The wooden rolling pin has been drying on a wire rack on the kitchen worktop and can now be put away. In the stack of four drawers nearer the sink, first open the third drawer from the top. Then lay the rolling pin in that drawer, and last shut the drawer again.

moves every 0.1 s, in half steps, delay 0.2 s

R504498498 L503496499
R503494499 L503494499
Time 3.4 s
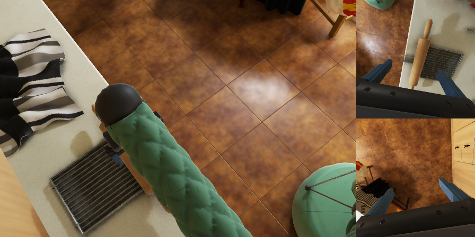C566 R550683476500600500421500439110e668655435 L467687314500600500421500439110e550654221

R503488499e478506500 L503488499e490492512
R504478500e480494501 L504478498e490482512
R506468499e481482500 L506466499e491472511
R506460499e479476499 L506458499e488466511
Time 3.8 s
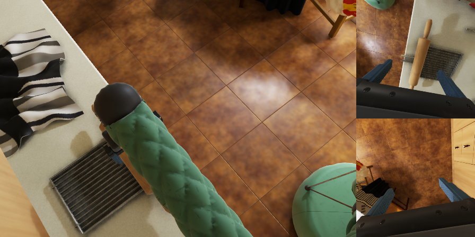C566 R550682476501600500421501439110e667654435 L466686314500600500421500439110e550654221

R503450499e477470499 L503448499e489458514
R503444499e475470498 L503444499e489454517
R503444499e473470497 L503442499e491452518
R506448499e476470496 L504446500e490456515
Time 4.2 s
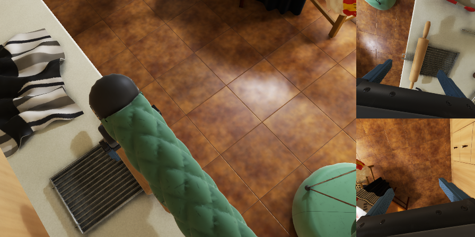C566 R550673476500600500421500439110e668646435 L467677314500600500421500439110e550646221

R506450499e477470499 L503448499e489456514
R506452499e477472499 L503452499e489458514
R503456499e477474499 L503454499e489460514
R503456499e477474499 L504454500e489460514
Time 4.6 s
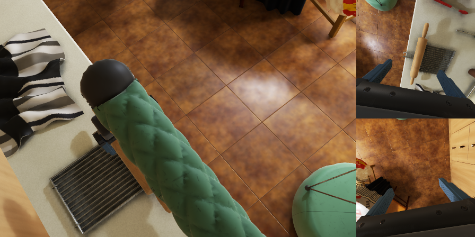C566 R550663476501600500421501439110e667637434 L466667314500600500421500439110e551636221

R503456499e477472499 L504456500e488460511
R504452500e477470499 L504452500e490456512
R506450499e477470499 L504450498e489456514
R506452499e477472499 L504450498e489458514
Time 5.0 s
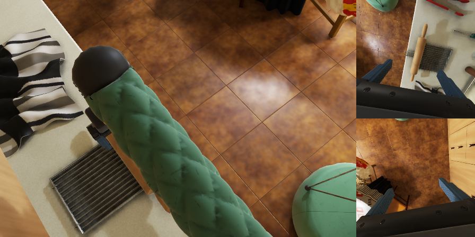C566 R550654476501600500421501439110e667628434 L466658314500600500421500439110e551628221

R506454499e475474498 L503452499e489460514
R503456499e475474498 L504454500e489460514
R503454499e475472498 L504454500e489458514
R504454500e477472499 L504452500e489458514
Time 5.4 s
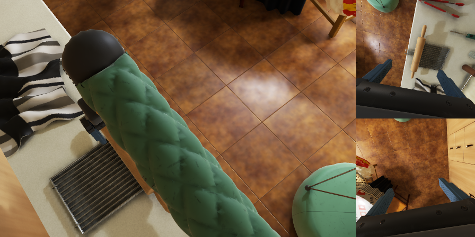C566 R550645476501600500421501439110e668619434 L466649314500600500421500439110e551619221

R506452499e477472499 L503452499e489458514
R506454499e477472499 L504452498e489458514
R506454499e475472498 L504452498e489458514
R504454500e475474498 L506454499e487458516
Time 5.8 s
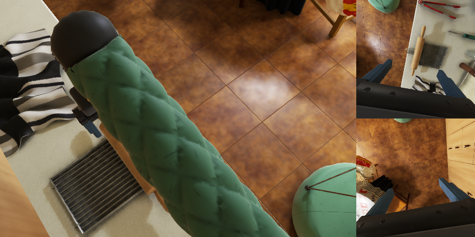C566 R550636476501600500421500439110e668610434 L466640314500600500421500439110e551609221

R503450499e472472499 L504452500e487456516
R504454498e474472500 L504452500e487458516
R506456499e477472499 L503452499e487458516
R506460499e478472500 L503458499e487460513
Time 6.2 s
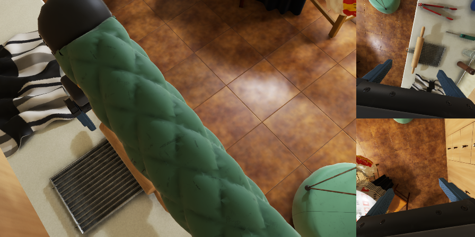C566 R550627476501600500421501439110e668601434 L467631314500600500421500439110e551600221

R506468499e477476502 L506468499e486464510
R503476499e476488501 L506476499e487474513
hold
hold
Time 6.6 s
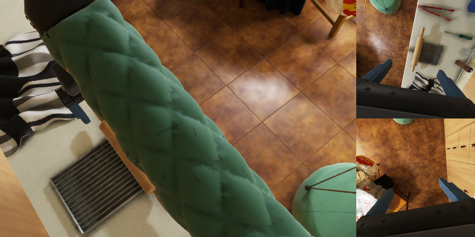C566 R550620475501600500421501439110e668591435 L467623314500600500421500439110e551592221

hold
hold
hold
hold
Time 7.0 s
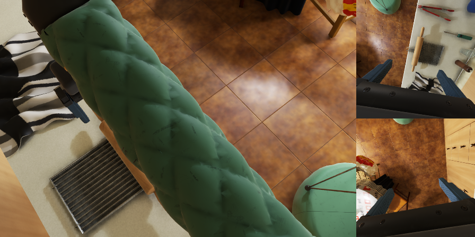C566 R549619476501600500421501439110e668590435 L466623314500600500421500439110e551590220

hold
L508498498500498500500
L512502496501496498500
L520506491502494497500
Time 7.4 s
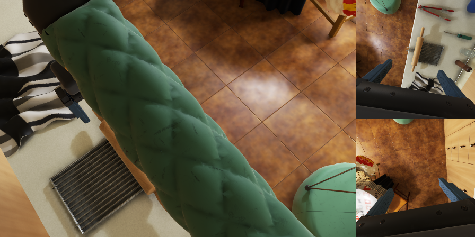C566 R550619476500600500421500439110e668590435 L467623314500600500421500439110e551590220

R506496499 L526508489503492495500
L534510488503490495500
L541514488504488493500
L548520486505488492500
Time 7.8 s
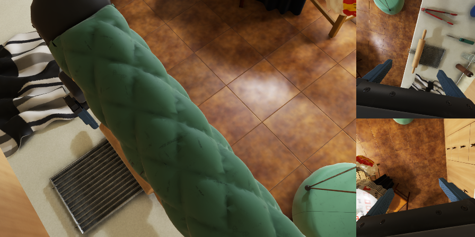C566 R550619476501600500421501439110e668590435 L470625312503600502424503435110e552592217

L553524484507486490500
L557526485505484489500
L561526487504482486500e498530470
L568530487504482486500e496536466
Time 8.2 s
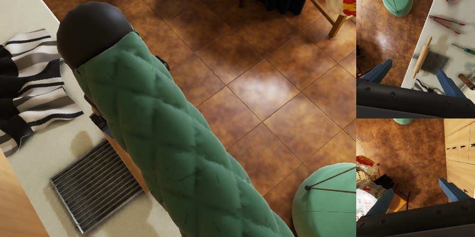C566 R550619476501600500421500439110e668590435 L479630310508599506431510428110e554595209

L573534487504482483500e495540463
L579534489504482483500e498540463
L585536491502482482500e495544463
L588536493502484482500e495546463
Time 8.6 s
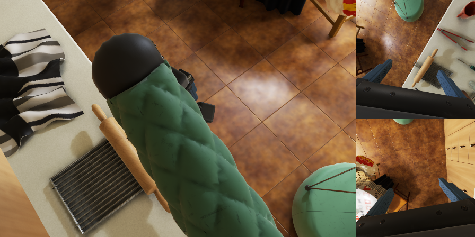C566 R550619476501600500421500439110e668590435 L493637307518598510442519421110e556602200

L590536494500484481500e493548467
L591536495499484480500e491550470
L595536497498484482500e490552472
L593532496498486482500e489552474
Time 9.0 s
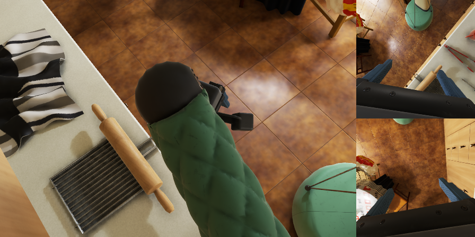C566 R550619476501600500421500439110e668590435 L510646306528595514455526414110e558611190

L595532497496488481500e486552477
L590528497495490482500e486550481
L588528497494490484500e484550485
L583526497493492486500e483548486
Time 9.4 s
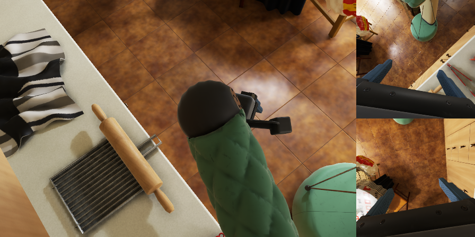C566 R550619476501600500421501439110e668590435 L529653305539591515467529410110e559621183

L579522496494492487500e483546489
L574520496494494487500e482544491
L567516496493494488500e482538495
L558514495494496491500e482534498
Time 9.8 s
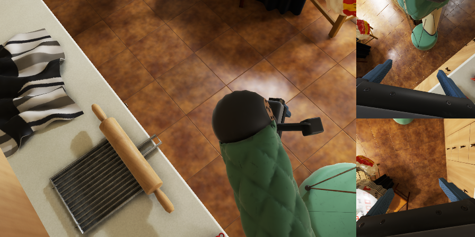C566 R550619476501600500421500439110e668590435 L545659304546588514476527407110e558630178

L551512495495496492500e485532497
L543510497494498494500e483524501
L534506496496498495500e484522502
L524504496e487516506
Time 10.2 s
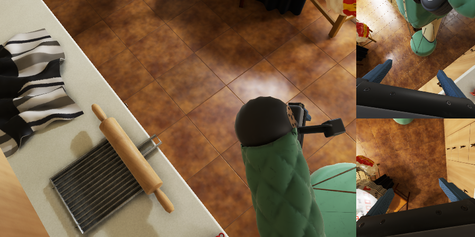C566 R550619476501600500421501439110e668590435 L556663303551585512481525405110e557637176

L516500498498500499500e487510506
hold
hold
hold
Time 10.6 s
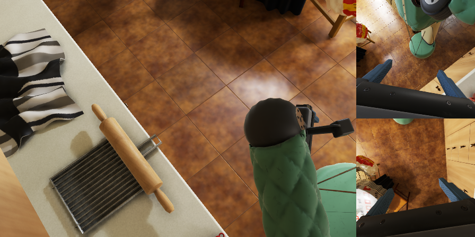C566 R550619476501600500421501439110e668590435 L560664303553584510482523404110e557639176

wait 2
L507496497
L507494497
hold
L504496500
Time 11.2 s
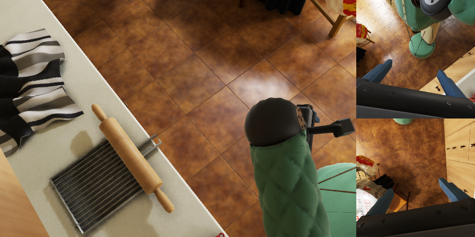C566 R550619476501600500421501439110e668590435 L560664303553584510481523404110e557639176

hold
hold
Le478522507
Le463548509
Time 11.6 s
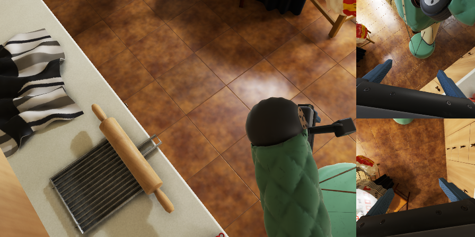C566 R550619476501600500421501439110e668590435 L560664303553584510481523404110e557639176

Le456558512
Le455560514
Le459556516
L504498500500500500500e460554517
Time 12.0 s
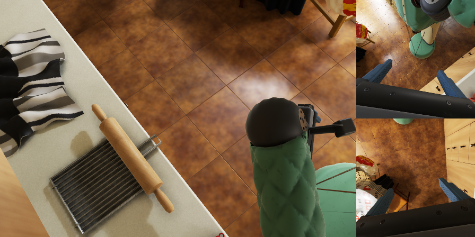C566 R550619476501600500421501439110e668590435 L560664303553584510482523405110e552646176

Le465548518
Le469544515
Le470542516
L503496499e471538519
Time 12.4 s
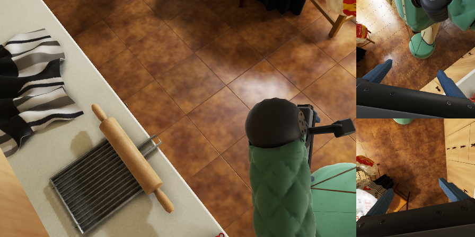C566 R550619476501600500421501439110e668590435 L560664303553584510482523404110e546656178

Le474534519
Le476534515
Le477530516
Le479526517
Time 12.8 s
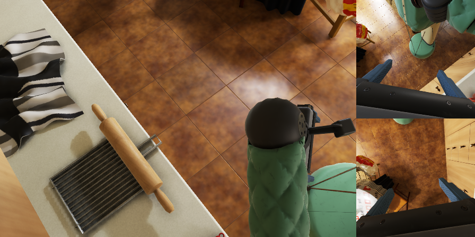C566 R550619476501600500421501439110e668590435 L560664303553584510482523404110e542663181

Le479526517
Le481526514
hold
Le485520512
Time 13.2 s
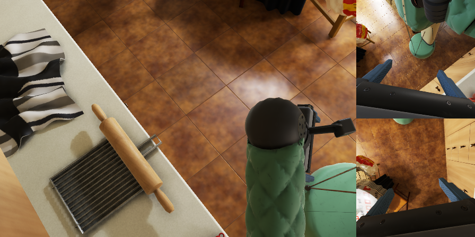C566 R550619476501600500421501439110e668590435 L560664303553584510482523404110e539669183

hold
Le484520514
Le486516515
Le487516513
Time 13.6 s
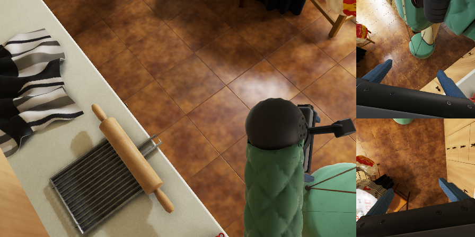C566 R550619476501600500421501439110e668590435 L560664303553584510482523405110e537673185

Le488514511
hold
hold
hold
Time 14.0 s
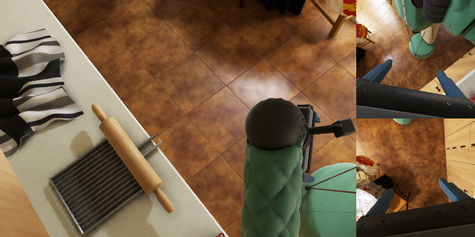C566 R550619476501600500421501439110e668590435 L560664303553584510482523405110e535676187

hold
L500506529498492503460
L495518559497484508460
L492532590496478509460
L489536602495474511477
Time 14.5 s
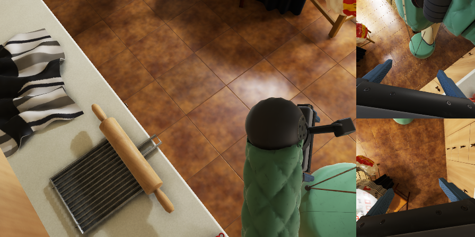C566 R550619475501600500421501439110e668590435 L560664304552585511483523404105e533676188

R506498499 L485542612494470513500
L483542611493468515500
L484544606493470515500
L485544604493472515500e445502596
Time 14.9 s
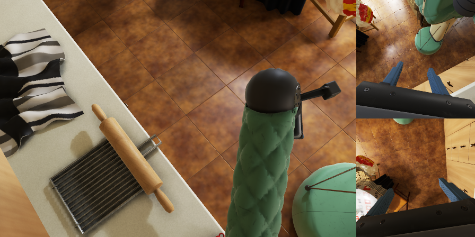C566 R549619476501600500421501439110e668590435 L557672325543589516499518402060e522675203

L481548602493472515500e451500594
R504496498 L479550603493472515500
L476554599491472513500
L473558597490472515500
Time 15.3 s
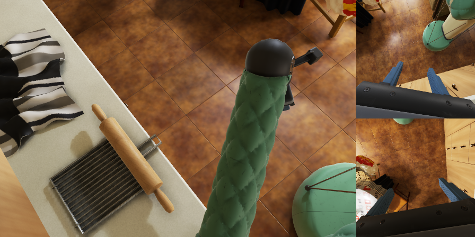C566 R550619476501600500421501439110e668590435 L553682346531593518517513402060e510675222

L471560593489474517500
R506496499 L467564591489474517500
L466566585489476517500e477516595
L464570581487476516500e481516595
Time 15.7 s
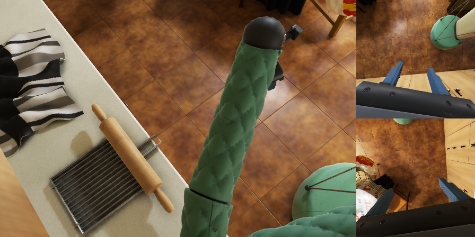C566 R550619476501600500421501439110e668590435 L547694366519597515534508406060e502677243

L462572578487478516500e483516592
L458578575486478517500
L457578567486482517500
L454584563484482518500
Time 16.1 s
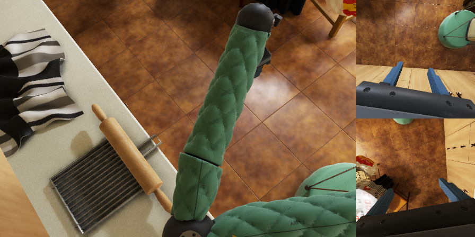C566 R550619476501600500421501439110e669590435 L539709383507599508549504413060e499679262

L451586557484484518500
L449588553484484518500
L447588545484486518500e503528573
L445590541484488518500e504524572
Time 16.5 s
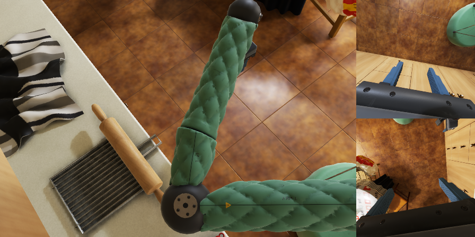C566 R550619476501600500421501439110e669590435 L530726397495600497559501419060e497684278

Re471520500 L443590532484490518500
L442594527484492518500
L441592521483494520500
L440596516483496520500
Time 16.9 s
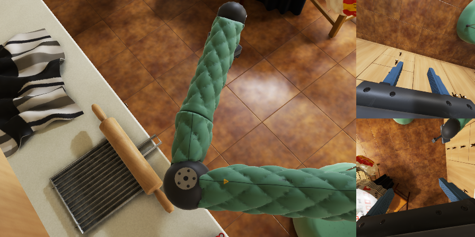C566 R550619476501600500421501439110e669590434 L519745405485598485566498425060e498689291

L439592510484496518500
L437594505484498518500
L438594500484500518500e514534552
L436594496484500518500e516536553
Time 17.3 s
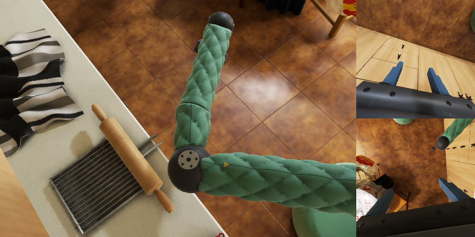C566 R550619476501600500421501439110e669589434 L506765409474592472569498428060e500695301

L433590493484502518500e517536551
L435594486484502518500e518540550
L434592484484504518500
L434590481485504519500
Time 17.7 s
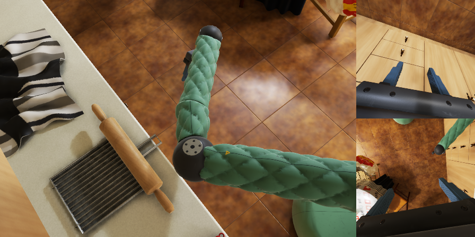C566 R550619476501600500421501439110e669589434 L493785409464585461570497428060e502701309

L434592476485506519500
L434590474485506519500e526550545
L435590472485508519500e527550546
L435586472487508520500e530554546
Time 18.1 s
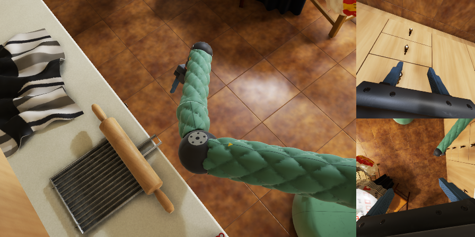C566 R550619476501600500421501439110e669589434 L479804406453575454568498427060e506709316

L436588470487508520500e534562546
L434586469487508520500e539568549
L437584471488508518500e544572550
L441578474489508517500e548574550
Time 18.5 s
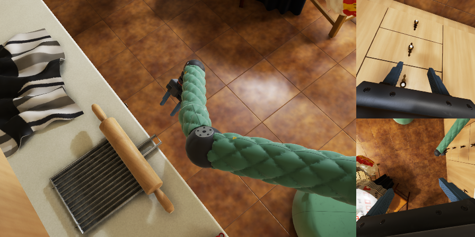C566 R550619476501600500421501439110e669589434 L466823401441563449565499424060e510718323

L450564477490506515500e549568549
L463548481492504512500
L479524489
hold
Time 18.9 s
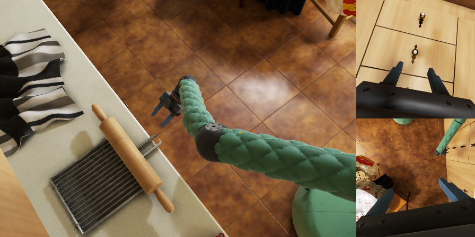C566 R550619476501600500421501439110e669589434 L454840396433552447562500421060e517730330

hold
hold
L501496498
hold
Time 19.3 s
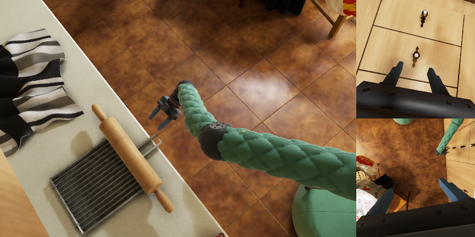C566 R550619475501600500421501439110e669589434 L451844395431549447561500421060e519733332

hold
L500494500
hold
hold
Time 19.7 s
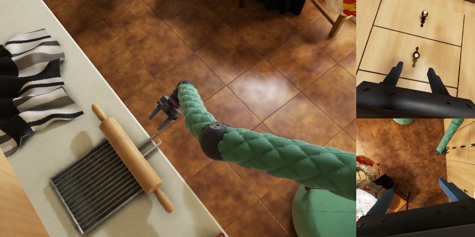C566 R550619476501600500421501439110e669589434 L451844394431549447561500420060e519733332

hold
L485508486
L469522470
L457532460
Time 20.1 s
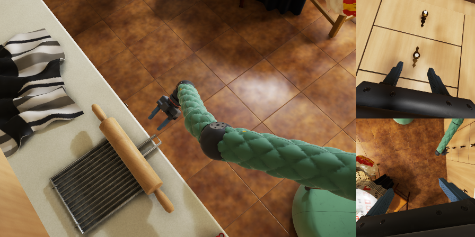C566 R550619476501600500421501439110e669589434 L451844395431549447561500420060e520733332

L457534460
L459528464
L464524467
L467520469
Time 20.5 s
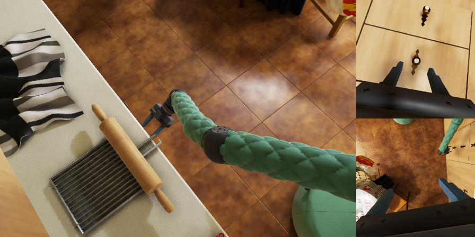C566 R550619476501600500421501439110e669589434 L442852387431549447561500421060e522738331

L469518470e539542528
L471516472e541542532
L475512476e543544533
L486506484e538540527
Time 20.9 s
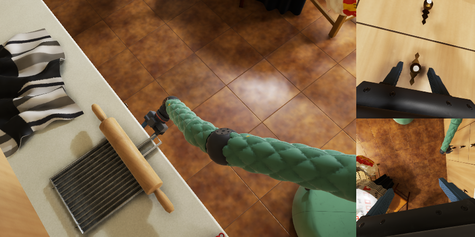C566 R550619476501600500421501439110e669589434 L434857381431549447561500421060e525744331

hold
hold
L504492498499500502460
L504494498499500502460
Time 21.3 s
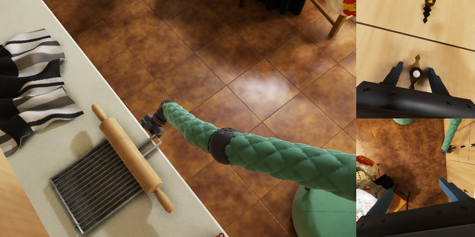C566 R550619476501600500421501439110e669589434 L431859379431549447561500421060e527746332

L506494499500500500460
L504492498500500500467
L503492499
hold
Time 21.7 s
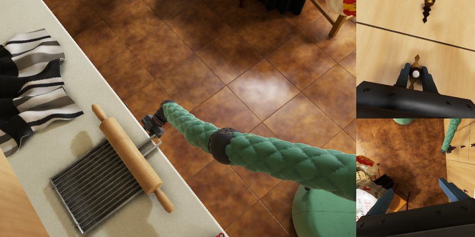C566 R550619476501600500421501439110e669589434 L431859378431548447561500421028e527747332

L506492502
L525492516
L550494537
L575494558
L589494569
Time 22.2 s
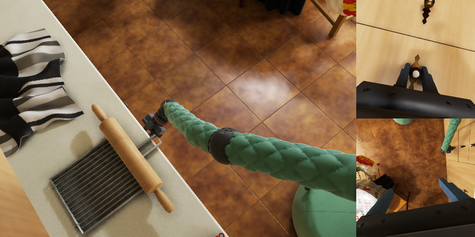C566 R549619476501600500421501439110e669589434 L434859380431548447561500421028e527746332

L595494574e541514555
L597494575e546514558
L594494573e550520559
L595494574e555524559
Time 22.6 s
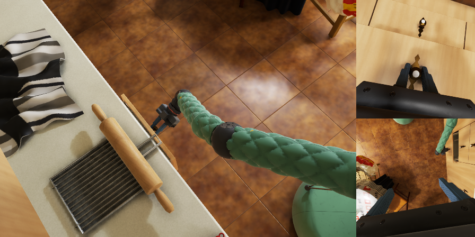C566 R550619476501600500421501439110e669589434 L450859393430548447561500421028e529746337

L597494575e560524562
L597494575e563526565
L597494575e567526565
L597494575e572528566
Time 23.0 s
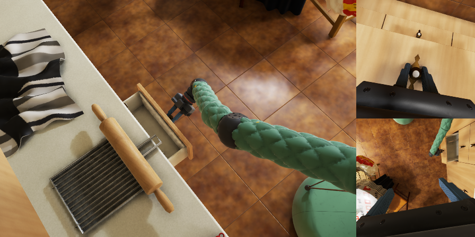C566 R550619476501600500421501439110e669589434 L469859407431548446561500421028e534746345

L595494574e578528567
L595494574e584528569
L592494571e589528565
L587494568e590528563
